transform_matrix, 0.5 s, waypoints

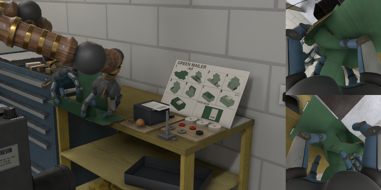R 730 -104 38, 0 41 -91, 0 91 41, 73, tips 0 -45 178, 90 0 179, 0 47 179, -89 0 179. L 740 137 46, 4 -74 -67, -3 67 -74, 72, tips 0 42 176, 95 6 178, 0 -50 179, -66 -4 180. Base. Camera -244 -1490 573, 64 72 -27, 74 -67 0
right matrix: -1.000 0.002 -0.003 0.730 0.000 0.911 0.412 -0.104 0.003 0.412 -0.911 0.038; gripper: 0.073; thumb: 0.000 -0.045 0.178; index: 0.090 0.000 0.179; middle: 0.000 0.047 0.179; ring: -0.089 0.000 0.179
left matrix: -0.999 -0.034 0.036 0.740 -0.049 0.670 -0.741 0.137 0.002 -0.742 -0.671 0.046; gripper: 0.072; thumb: 0.000 0.042 0.176; index: 0.095 0.006 0.178; middle: 0.000 -0.050 0.179; ring: -0.066 -0.004 0.180
base: 0.000 0.000 0.000

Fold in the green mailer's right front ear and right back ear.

right matrix: -1.000 0.000 -0.004 0.730 -0.002 0.907 0.422 -0.103 0.003 0.422 -0.907 0.035; gripper: 0.077; thumb: 0.000 -0.048 0.180; index: 0.089 0.000 0.179; middle: 0.000 0.048 0.179
left matrix: -0.999 -0.030 0.033 0.739 -0.045 0.670 -0.741 0.136 0.000 -0.742 -0.670 0.044; gripper: 0.080; thumb: 0.000 0.045 0.181; index: 0.085 0.005 0.182; ring: -0.064 0.005 0.178
